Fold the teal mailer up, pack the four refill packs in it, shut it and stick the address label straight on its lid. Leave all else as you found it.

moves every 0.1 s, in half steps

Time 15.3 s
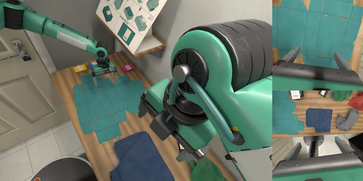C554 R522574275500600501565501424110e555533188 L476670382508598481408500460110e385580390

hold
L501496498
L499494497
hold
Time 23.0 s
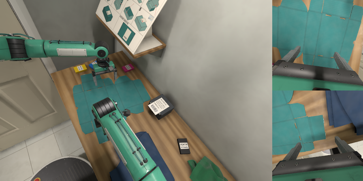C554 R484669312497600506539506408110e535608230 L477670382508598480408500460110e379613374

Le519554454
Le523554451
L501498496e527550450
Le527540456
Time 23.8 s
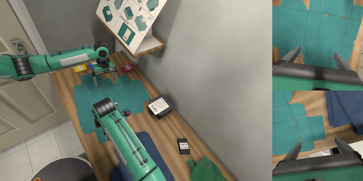C554 R484669312497600506539506408110e535608230 L476670382509598481408500460110e384627360

hold
E492505
E469520
E437542
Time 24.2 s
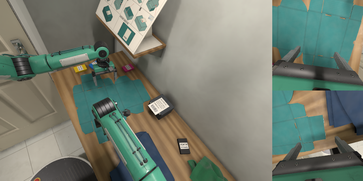C554 R484669312497600506539506408110e535608230 L477670382509598481408500460110e384627360

E405563
E384576
E379579
E392571
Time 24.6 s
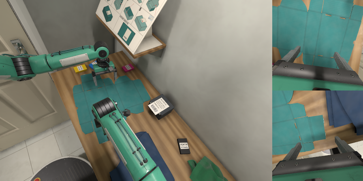C554 R484669312497600506539506408110e535608230 L477670382509598481408500460110e384627360

E420552
hold
hold
hold
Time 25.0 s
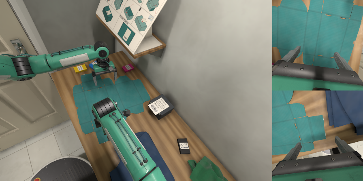C554 R484669312497600506539506408110e535608230 L477670382509598481408500460110e384627360

hold
hold
hold
hold
R501544497502500499487 L503542496
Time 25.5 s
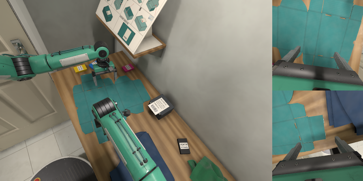C554 R484670312497600506539507408107e535608230 L477671382509598481408500460110e384627360

R501590497502500499474 L505584497
R501608497e472536498 L507600497501502502500
R502600499 L507592497
R502560499 L504556498
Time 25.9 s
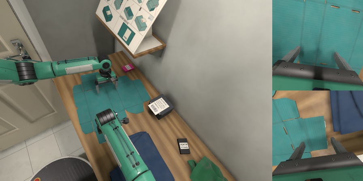C554 R485692312497600506539506408084e529616229 L478692382507598480408499461110e387630356

R499518498 L499516498
hold
hold
R501514497 L501514497
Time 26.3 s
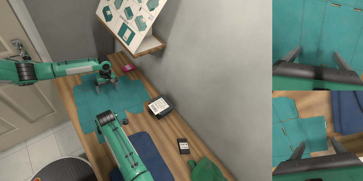C554 R485693313498600506539507408084e528617229 L478693382508598481408500461110e388631355

R502530499 L502530495499500498500
R500534500 L500534496
R498528501 L499532498
R497516499 L499518498
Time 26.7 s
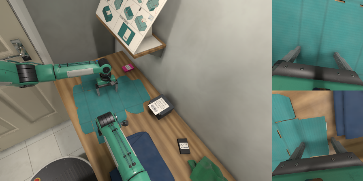C554 R485698313498600506539506408084e526619229 L479698382509598481408501461110e389631354

R499514498500500500500
L498516496
hold
R498512501
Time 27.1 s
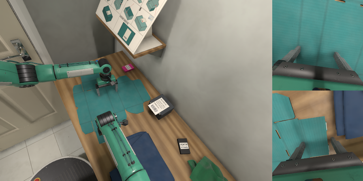C554 R485699313499600504539504408084e525619231 L479698382509598481408500461110e389631354

R495506507
R492500515
R492498520 L498516496500500500500
R493498517
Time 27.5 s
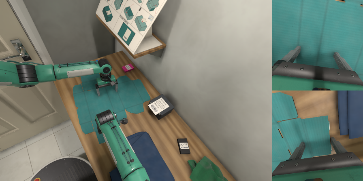C554 R484698315498600505539505408084e524619232 L479698382508598481408500461110e389631354

hold
R496498506503500501500
R496496506495500498500e498492519
R496494506486500494500
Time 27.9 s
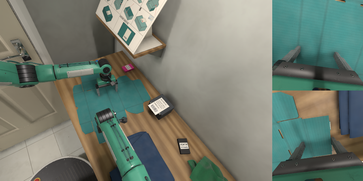C554 R484698315500600500539500408085e524619234 L479698382508598481408500461110e389632354

R497490508480500492500
R497488508477500489500
R497484508477498489500
R496480511482498491500
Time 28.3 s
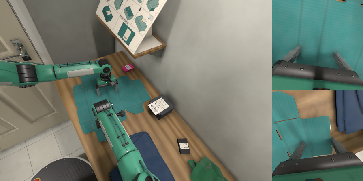C554 R483695316507598483539481410085e520616244 L479698382508598481408500461110e389631354

R494476516491500495500
R492470520
R490464525508500503500
R487462533517498507500e513486500
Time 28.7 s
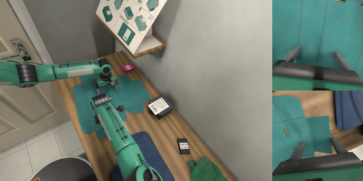C554 R482689320507598483538481410086e518614249 L479698382508598481408500461110e389631354

R483464539526498512500e519488489
R482468546534500515500
R480476550537500516500
R477486553538500515500
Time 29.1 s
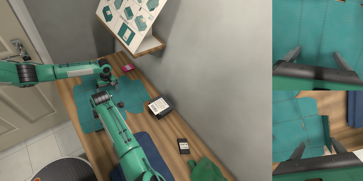C554 R478681329498600505539506408085e522613245 L479698382508598481408500461110e390631354

R475504559538500515500
R473522564536498516500
R477544553536498516500e481534480
R483556539536500516500e483538466
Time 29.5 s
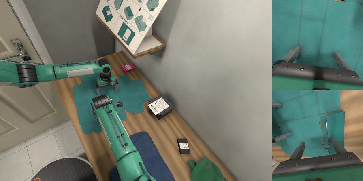C554 R472687342487594530538533413084e519618243 L479698382509598481408500461110e389631354

R492530520534500515500
R500500500528500511500
R508464476511500504500
R520440455492500497500
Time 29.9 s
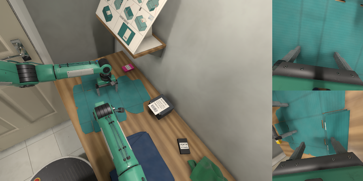C554 R473684339482589542535546418084e520622233 L479698382508598481408500461110e389631354

R534436446475500490500e547456500
R545448447464500484495e541446520
R564472480466500485500e524452535
R581494516472500489491e508462545
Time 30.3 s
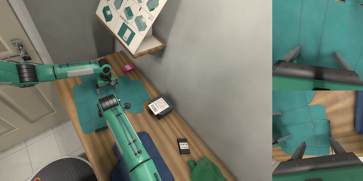C554 R485675333491597521539523411074e528612236 L479698382508598481408500461110e389631354

R589506532478500491500e499466552
R585512537480500492500e491472551
R565536528486500494500e481490543
R545562518491500495500e471508532
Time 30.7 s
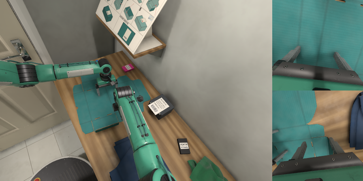C554 R501681340496600508540509409074e527607246 L479698382508598481408500461110e389631354

R521582507e466522521
R505586502499500498500
R500568500
R498542501
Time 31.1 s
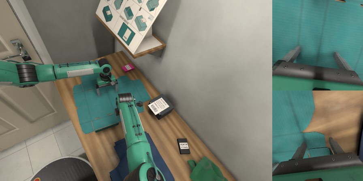C554 R503697341497600507540507408074e519612250 L479698382508598481408500461110e389631354

R498520501
hold
R499506498502500499497
R499506498503500501497
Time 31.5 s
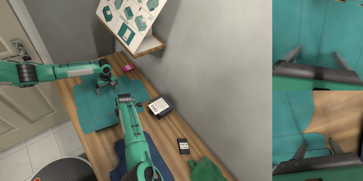C554 R503698340498600506540506408071e518613250 L479698382508598481408500461110e389631354

hold
hold
R494504510
R488500517
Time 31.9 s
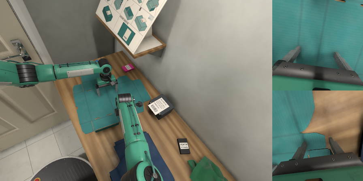C554 R503698341497600506540506408072e518613251 L479698382508598481408500461110e389631354

R487500520
R493500512
R497498508
R496496506 L497516495
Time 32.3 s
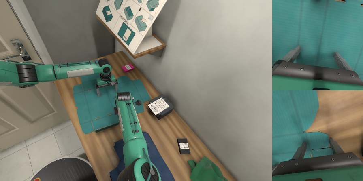C554 R502698343497600506539507408072e516613253 L479698382508598481408500461110e389631354

R496490506508500503500
R496482506514500506500
R495476504525500510500
R495472504533500513500
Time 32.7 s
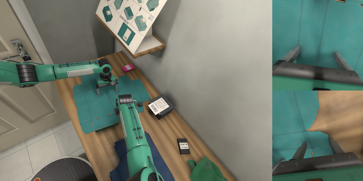C554 R502695343493598518539520410072e520614247 L479698382508598481408500461110e389631354

R495466507535500516500e535510439
R493462508535500516500e530508443
R489460514528500513500
R486460522522500509500
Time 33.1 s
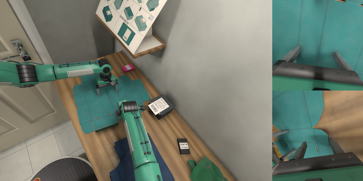C554 R502687344484591538536542416073e526616235 L479698382508598482408500461110e389631354

R482460536
R476466547
R473476558506500504500
R473494558509500505500
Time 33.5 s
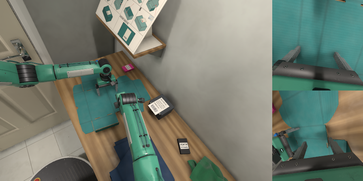C554 R497678354482589542535545418070e525614240 L479698382508598482408500461110e390631354

R473512555512500505500
R476526552514500506500e468514526
R482536540517500507503
R485522534519500506500
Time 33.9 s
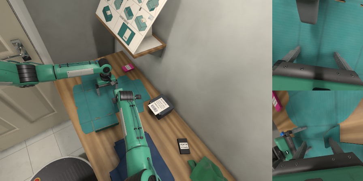C554 R493683364478584550533555423072e519616246 L479698382509598481408500461110e389632354

R491508518512500503500
R496498502502500499500 L496510495500498500496
R508480476480500492500 L490484503500490500500
R518464455463498483505 L483456511499478503488
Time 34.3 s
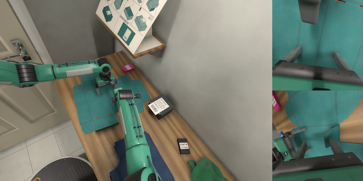C554 R494681362481588544535548419077e519616247 L478696383509598481410500456098e388632354

R517462456464486477500 L474450524500466504500
R507470468473470476506 L461470530500456504491
R498482483484458477500e502460537 L457484534500450504500e477504493
R491494495494450478506e496470533 L458486538501450506491
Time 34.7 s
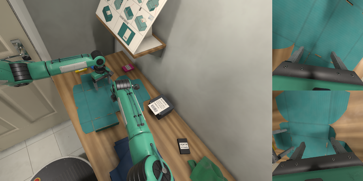C554 R494676357490596525561526425089e522606253 L469690390511598484430496428080e381632355

R492500502498448481500e493478528 L459488535501450506500
R491502504500448482505 L459488535501450506493
R487500506501448484500 L459488535501452506500
R487504504501446484506 L460490537502452508500
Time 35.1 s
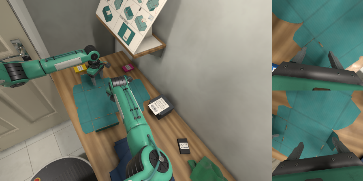C554 R492677359494597522589515456100e521602259 L460688399511599488462493408073e376633354

R487508506502446486500 L459496535502452508500
R487512506503448488504 L461502534502452508505
R489518505501448488500 L463506534502450508500
R487526506501446488504e477496522 L465506533500450509504
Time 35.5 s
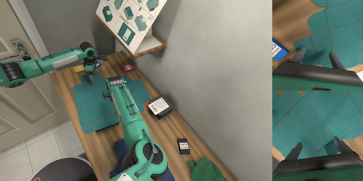C554 R489681361495598521600506496108e518601262 L452689407508599492500492400081e373633354

R487532506502446490500e475500521 L465506533501452511500
R489540505503446492500e469510519 L467510532503454510500
R488556503502452495500 L471526527502458508500
R490564503502462495500 L475540521501464506500
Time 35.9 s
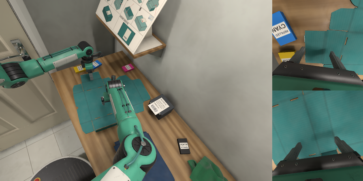C554 R487692363492598520594501534108e511603266 L445694415503600494534493406082e375633353

R493558499501478497500 L485540510502480504500
R498542496 L496530500501494502503
R500520496 L499516494
hold
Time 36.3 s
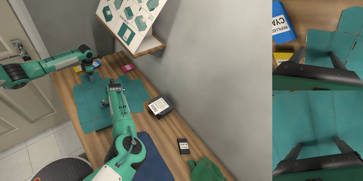C554 R486698363491598520592500540108e505607268 L444699415502600494540494408085e377633353

hold
hold
hold
L505502491
L506502486
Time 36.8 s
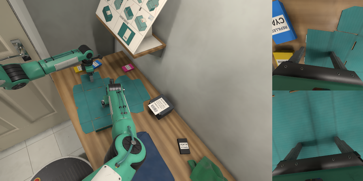C554 R486698363491598519592501540108e505607268 L444699415502600495540495408085e376634352

L507502483
L507502483
L506500486
L505498487499500498500
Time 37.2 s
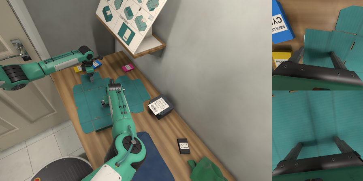C554 R486698363491598519592501540108e505607268 L445699414502600496540496408087e376634351

L505498487505500502500
L506496488512502506500
L507494488520502508500
L506490486523502511500
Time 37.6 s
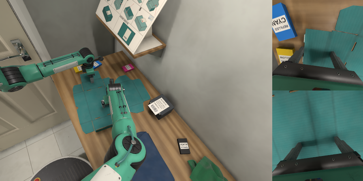C554 R486698363491598519592501540108e505607268 L444698413496599509540510409086e374635350

L508488485520502510500
L509486482517502507500
L510478480509502505500
L513474476500502500500
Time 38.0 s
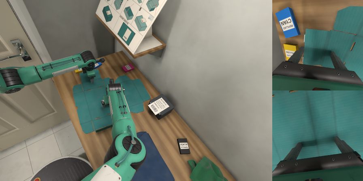C554 R486698363491598519592501540108e505607268 L445693412490597521539523411087e372636348

L516470470491502495500
L517468463482502491500
L521468456472502487500
L525470450466502485500
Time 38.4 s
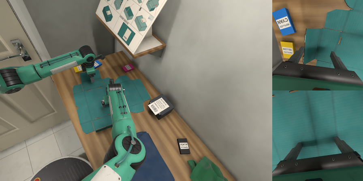C554 R486698363491598519592501540108e505607268 L448685405497600508541509409086e372636348

L527478445463502484500
L527488442461502483500
L529506437461502483500
L531524431463502483500
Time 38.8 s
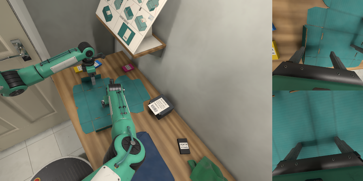C554 R486698363491598520592500540108e505607268 L453682393507598483540481410083e376638346

L527546440463502483500
L519556457463502483500
L510530475468500484500
L502498495474500488500
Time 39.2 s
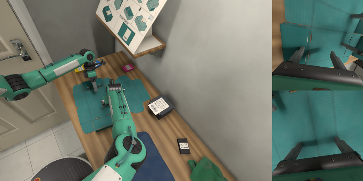C554 R486698363491598519592501540108e505607268 L457690386518589459536455418085e380640342

L489462519489500496500
L482438540509500505500
L480436559526500512500
L488446566534500515494e501478533
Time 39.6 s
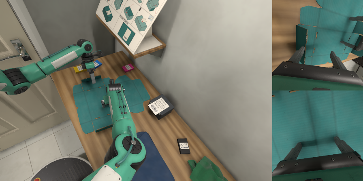C554 R486698363491598519592501540108e505607268 L453679396514594468538465414085e378637348

L524470558531500514500
L562492545526502512491
L582506540523502511500
L581514534520500508500
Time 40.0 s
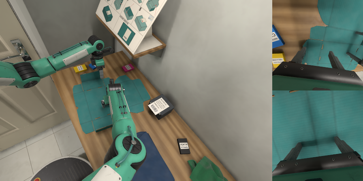C554 R486698363491598519592501540108e505607268 L467678406505599487539486409074e389631354

L562538523516500506500
L537564513511500504500
L516582506
L505586497502500499497
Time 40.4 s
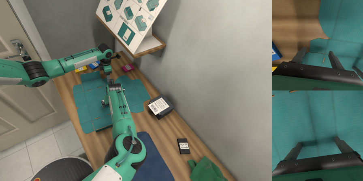C554 R486698363491598519592501540108e505607268 L474692409502600493540492408074e400629354

L500566496
L500540496
L500518496
L500510496
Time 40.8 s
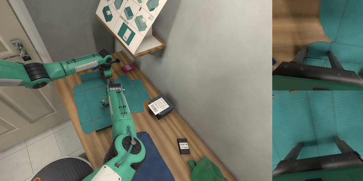C554 R486698363491598519592501540108e505607268 L474699409503600494540494408071e402629353

hold
hold
hold
hold
L501504488
